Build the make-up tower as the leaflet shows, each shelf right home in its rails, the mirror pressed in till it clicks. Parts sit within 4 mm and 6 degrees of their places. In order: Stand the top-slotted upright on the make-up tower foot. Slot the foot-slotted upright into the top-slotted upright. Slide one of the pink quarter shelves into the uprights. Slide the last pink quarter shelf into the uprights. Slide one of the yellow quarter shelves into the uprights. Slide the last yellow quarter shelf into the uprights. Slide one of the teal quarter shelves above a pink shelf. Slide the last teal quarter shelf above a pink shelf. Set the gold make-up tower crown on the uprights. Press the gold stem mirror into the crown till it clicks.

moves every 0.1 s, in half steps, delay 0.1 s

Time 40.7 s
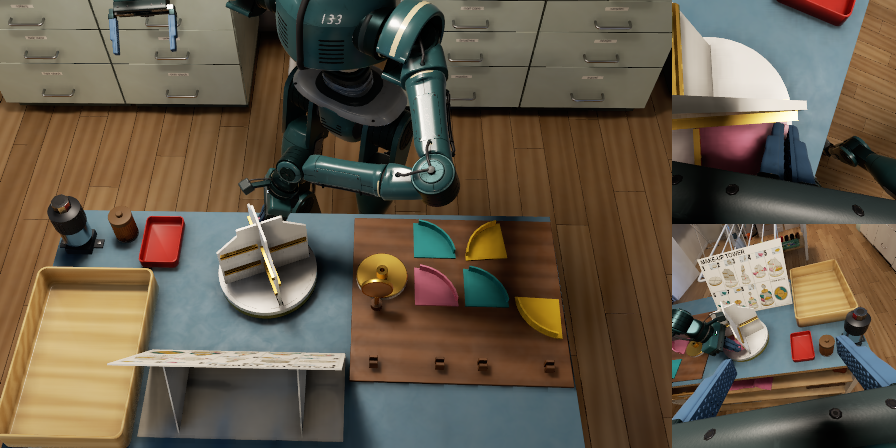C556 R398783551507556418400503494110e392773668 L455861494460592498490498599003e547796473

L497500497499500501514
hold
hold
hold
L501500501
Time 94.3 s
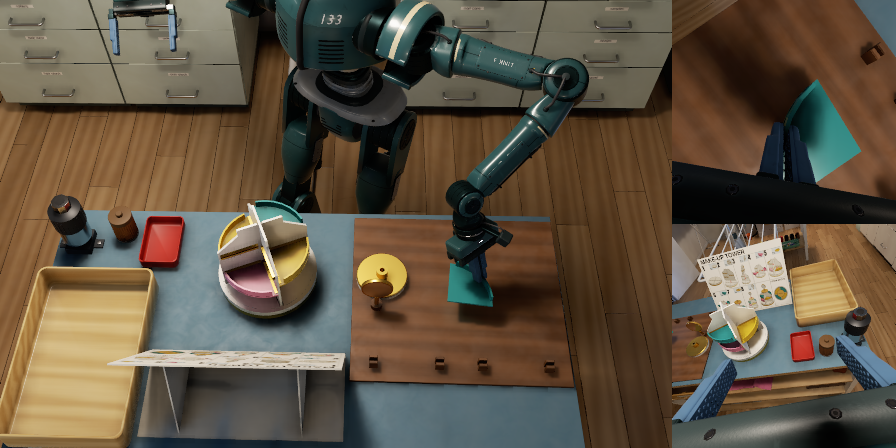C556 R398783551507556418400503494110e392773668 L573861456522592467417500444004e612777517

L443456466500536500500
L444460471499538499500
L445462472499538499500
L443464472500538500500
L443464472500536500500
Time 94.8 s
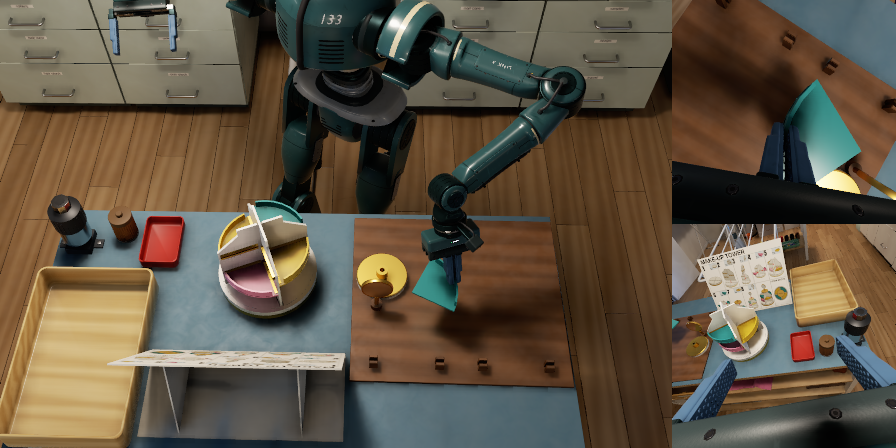C556 R398783551507556418400503494110e392773668 L557850448510592462403501477004e609778512

L443466472499536501500
L441466473499536501500
L440466475500536500500
L440468475500536500500
L438470473500538500500
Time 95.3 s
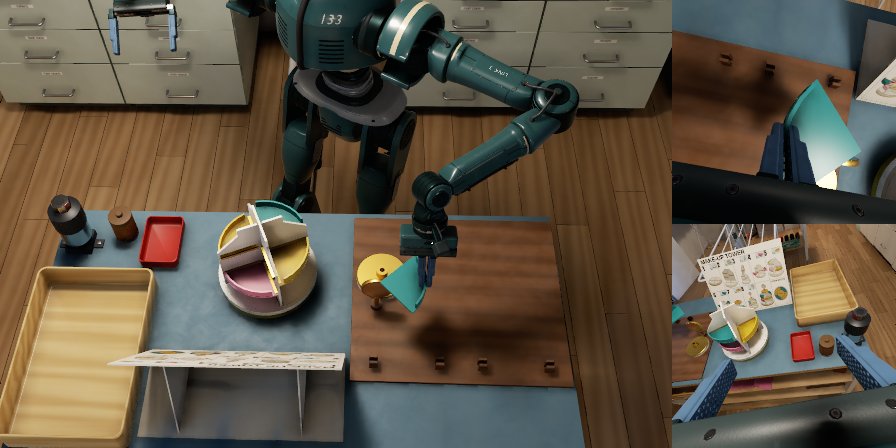C556 R398783551507556418400503494110e392773668 L541841440496592461401501512004e604780504

L440472475499538499500
L438472476497538500500
L437472477499536501500
L435472479500536500500
L435474479500536500500e461498460
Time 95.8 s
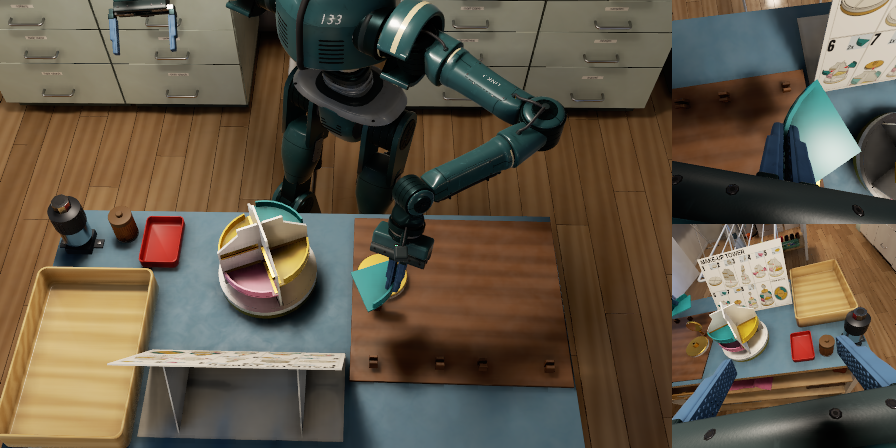C556 R398783551507556418400503494110e392773668 L525834434484592463409501543004e598781496

L433476479500538500500e460494461
L434478480500538500500
L435480482500538500500
L434482483500536500500
L432484484500536500500
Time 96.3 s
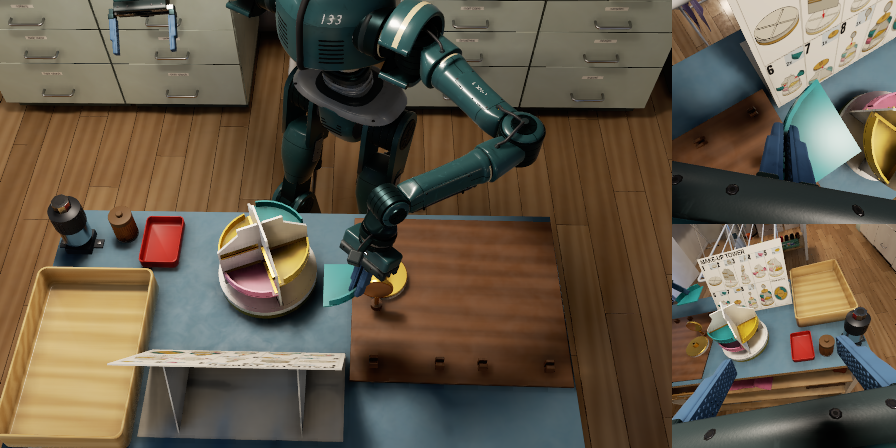C556 R398783551507556418400503494110e392773668 L507828429472592472431501572004e586781486

L432484484500536500500
L431486486499538501500
L430488487497538500500
L429492490499538499500
L431494491500536500500
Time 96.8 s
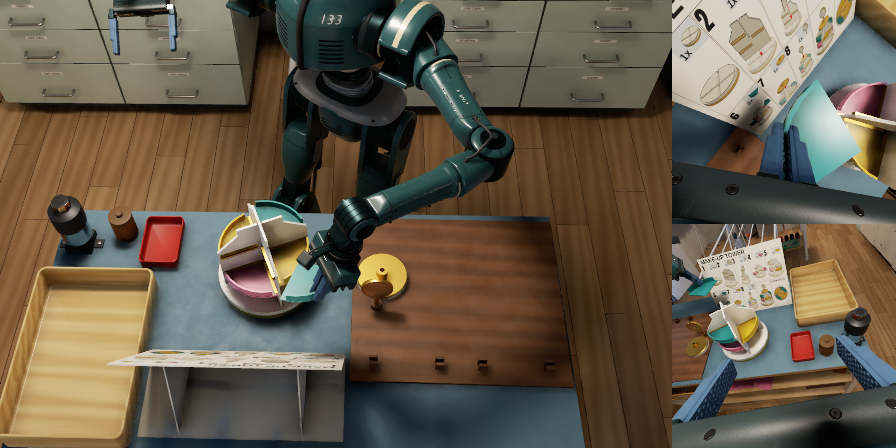C556 R398783551507556418400503494110e392773668 L487824425464592483461502592004e570781477

L429498493500536500500
L429502496500536500500
L429506498500538500500
L432510501499538501500
L433516506499536501500
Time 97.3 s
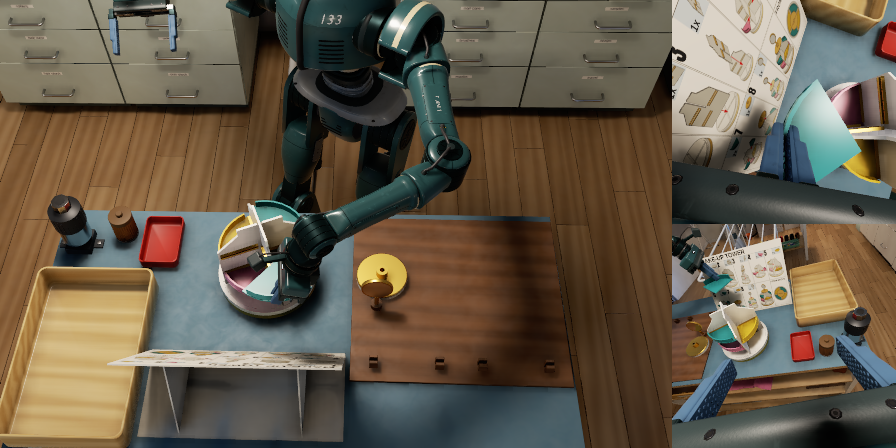C556 R398783551507556418400503494110e392773668 L466825424461592498499501600004e545782472

L435520510500536500500
L433530520500538500500
L433542528499536499500
L443556541499530499500
L454564550500524500500
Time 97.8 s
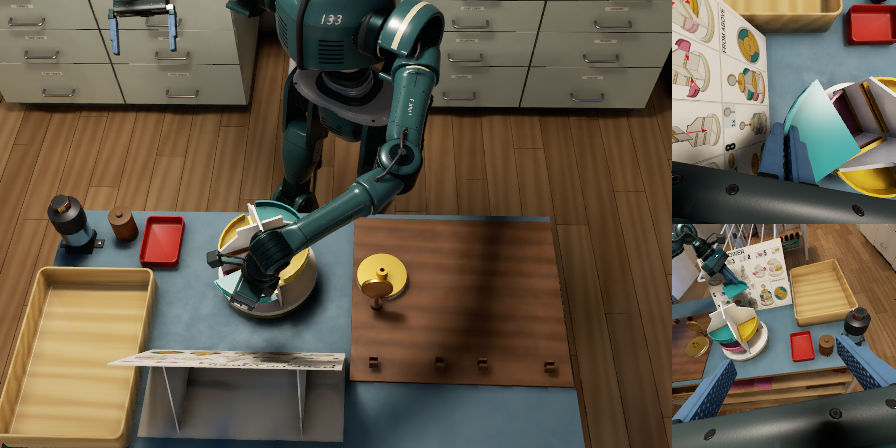C556 R398783551507556418400503494110e392773668 L449833429462592510530501595004e528785473

L472556546500514500500
L485540536500506500500
L495520521
hold
hold
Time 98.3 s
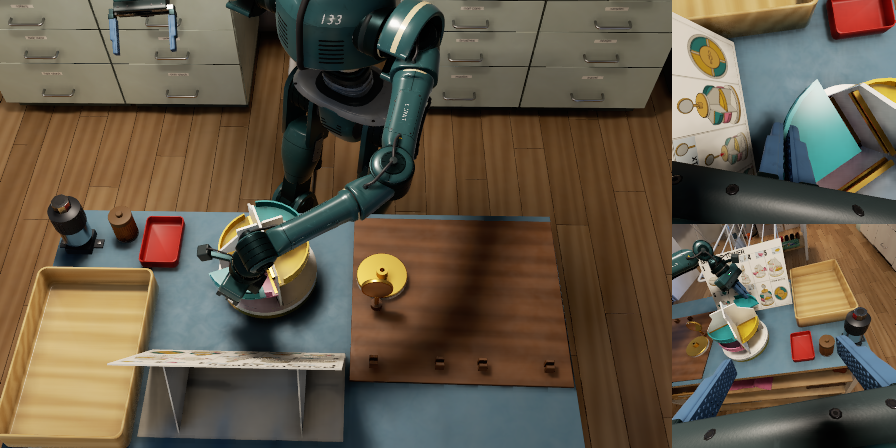C556 R398783551507556418400503494110e392773668 L444845439464592514539502592004e525791474

hold
hold
L507498516
L512498533
L513498534501500499500
L511498529
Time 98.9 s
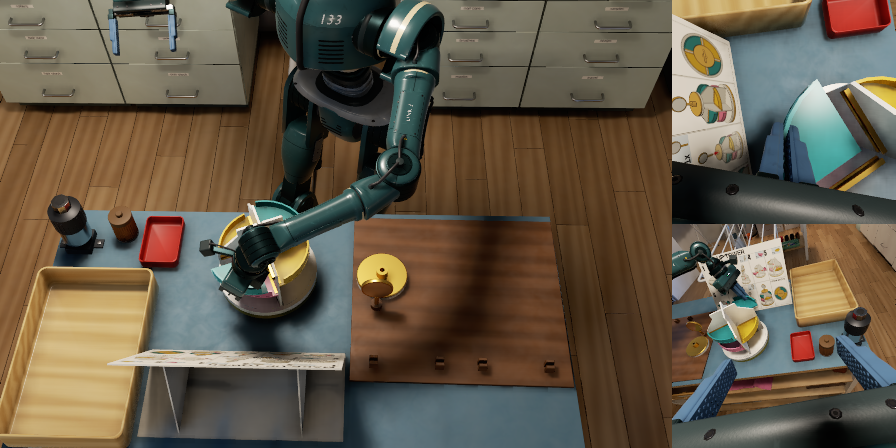C556 R398783551507556418400503494110e392773668 L445844443464592513539502592004e531791473

L509500521
L508502517
L507500516
L507500516e516496499
Le510492499
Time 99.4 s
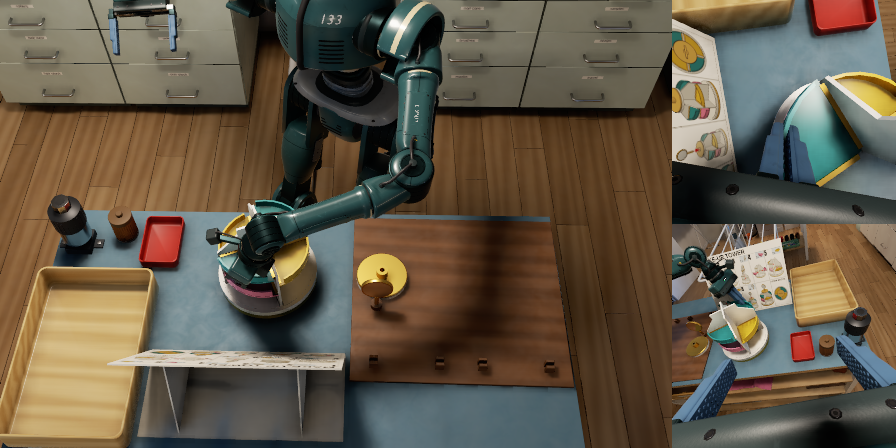C556 R398783551507556418400503494110e392773668 L448844449464592514539501592004e535791473

L500498503
hold
hold
L500498500501500501513
hold
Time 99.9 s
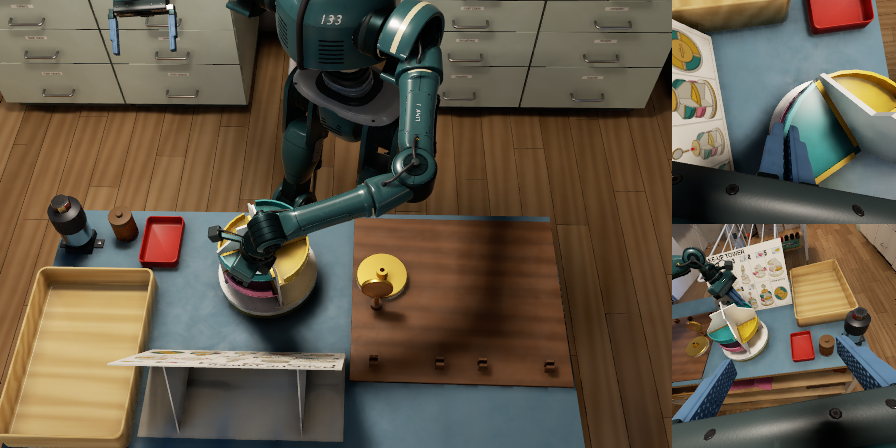C556 R398783551507556418400503494110e392773668 L448844449464592514539501592004e536791473

hold
hold
L500502500
hold
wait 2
L500474500
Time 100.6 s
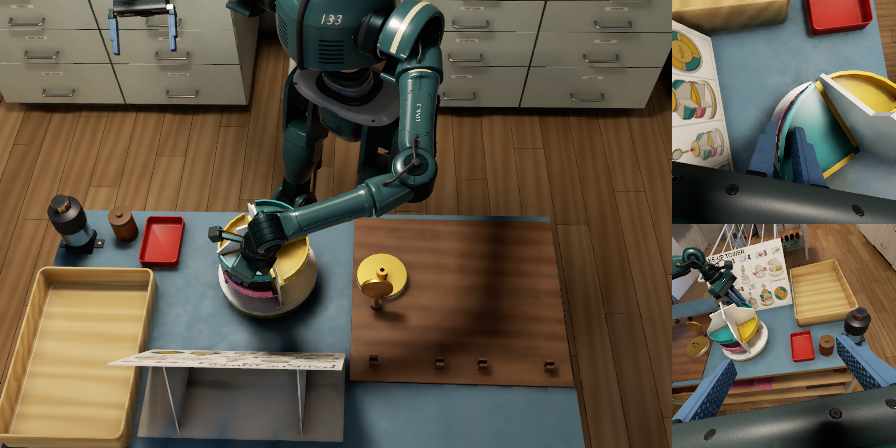C556 R398783551507556418400503494110e392773668 L448844449464592515539501592017e536791473

L501444499499498499500
L509418492490490496500
L523410489485482493533
L545420492483474494500
L566450500485468495500
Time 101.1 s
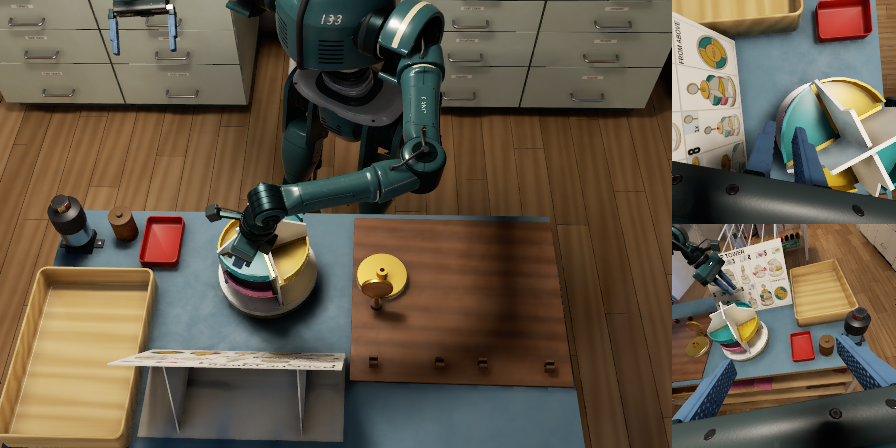C556 R398783551507556417400503494110e392773668 L453824448466594501527509596028e542780472

L581478506486466497500
L586500512486464497500
L586518517486464500500
L583528520487466501500
L584538524496466504500
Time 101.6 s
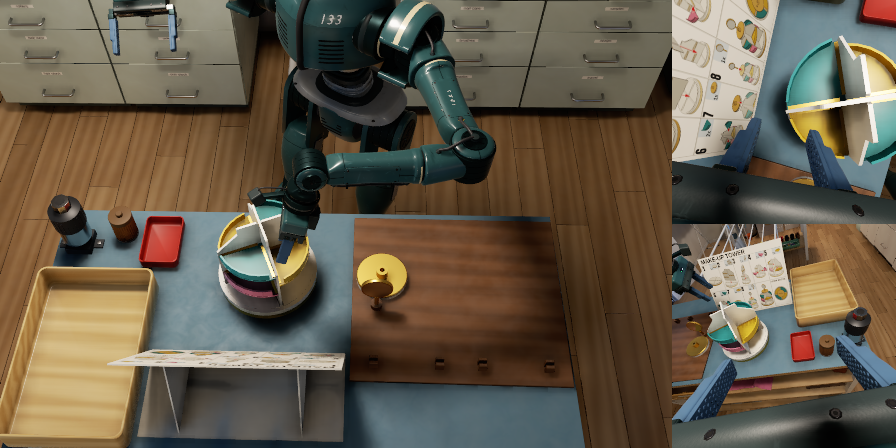C556 R398783551507556418400503494110e392773668 L476824451471593477494522597050e566779476

L586544529506464506500
L587550530510464507500
L584554533511466509500
L581556533511466509500
L581556533511464509500
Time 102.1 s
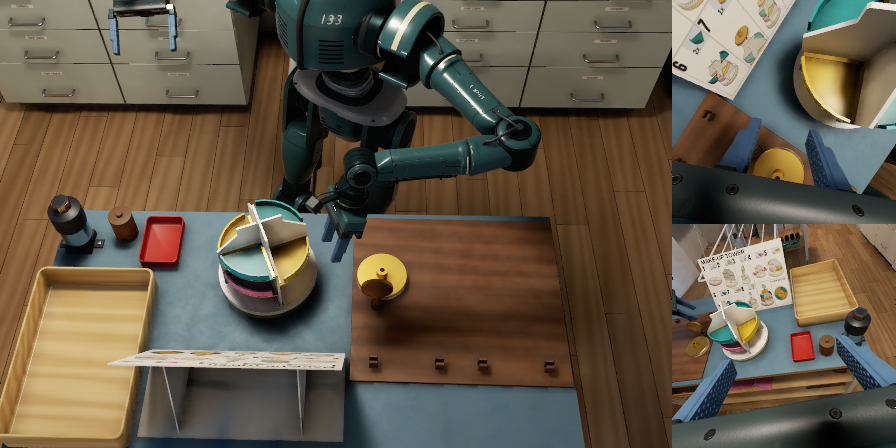C556 R398783551507556418400503494110e392773668 L500838460472593474460513591050e588783488

L580558531511464509500
L579560533511466509500
L577562534510470510500
L573558533507476507500
L560548525506486503500
